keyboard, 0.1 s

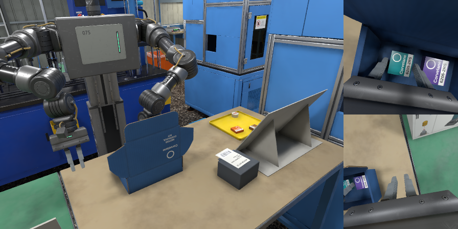R -335 470 615, 16 95 -27, -86 0 -52, 19. L -71 609 778, 19 93 -32, -86 0 -52, 67. Base. Camera 633, -2 43 90, 100 4 0

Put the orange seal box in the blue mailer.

L> r4 w1
